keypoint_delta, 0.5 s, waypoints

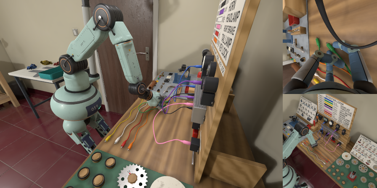R 126 467 692, 63 68 36, -60 73 -33, 27, tips 0 28 103, 16 8 146, -16 8 146. Base. Camera 1305, -2 48 88, 100 4 0

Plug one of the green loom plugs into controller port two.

R500505500503498502497505499t500500499i502504501m499504501 B500500500
